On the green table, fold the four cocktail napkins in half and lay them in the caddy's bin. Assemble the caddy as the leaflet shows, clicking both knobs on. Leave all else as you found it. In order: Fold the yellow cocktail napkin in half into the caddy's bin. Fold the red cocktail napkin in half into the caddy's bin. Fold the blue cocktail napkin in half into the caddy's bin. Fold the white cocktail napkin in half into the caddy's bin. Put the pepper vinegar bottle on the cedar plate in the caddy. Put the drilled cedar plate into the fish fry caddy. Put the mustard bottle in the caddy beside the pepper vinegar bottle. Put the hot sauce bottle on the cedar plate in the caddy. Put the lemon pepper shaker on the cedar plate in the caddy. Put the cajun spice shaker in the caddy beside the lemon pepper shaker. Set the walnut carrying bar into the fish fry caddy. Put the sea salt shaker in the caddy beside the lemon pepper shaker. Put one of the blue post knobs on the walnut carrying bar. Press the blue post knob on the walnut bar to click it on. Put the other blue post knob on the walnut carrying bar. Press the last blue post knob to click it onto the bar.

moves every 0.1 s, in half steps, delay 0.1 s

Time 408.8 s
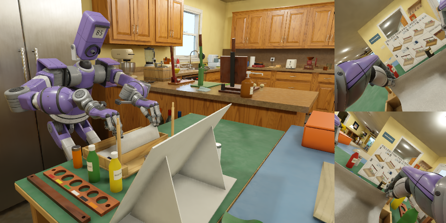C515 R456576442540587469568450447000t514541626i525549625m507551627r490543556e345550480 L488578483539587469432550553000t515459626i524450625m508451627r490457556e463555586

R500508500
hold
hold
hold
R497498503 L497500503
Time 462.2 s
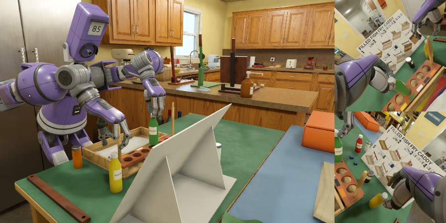C515 R461566403500600500597500476041t515519624i523575625m506575625r490540566e368535428 L488558458500600500440500580012t515467624i524439625m507440625r490457556e485518552

hold
R500502500
R500506500 L499502499
R499510499 L497506497
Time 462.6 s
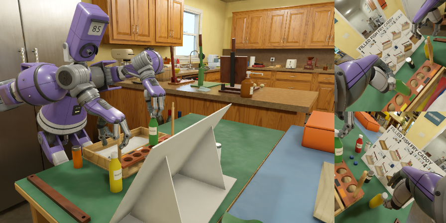C515 R461566403500600500597500476041t515519624i523575625m506575625r490540566e368535428 L488558458500600500440500580012t515467624i524439625m507440625r490457556e485518552

R499512499 L497508497
R499512499 L500508500
R500510500 L499508501
R500510500 L499508501
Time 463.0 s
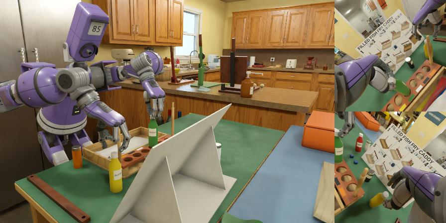C515 R461568403500600500597500476041t515519624i523575625m506575625r490540566e368536428 L487560457500600500440500580012t515467624i524439625m507440625r490457556e485519552

R500512500 L500508500
R500512500 L500508500
R500512500 L500510500
R500512500 L500510500
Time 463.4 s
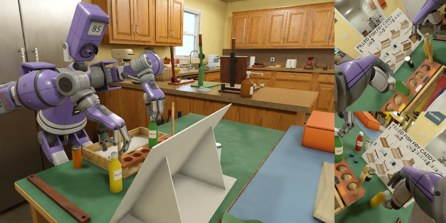C515 R461571403500600500597500476041t515519624i523575625m506575625r490540566e367538428 L487562457500600500440500580012t515467624i524439625m507440625r490457556e485520552

R500512500 L500510500
R500510500 L500510500
R500510500 L500512500
R500508500 L500512500
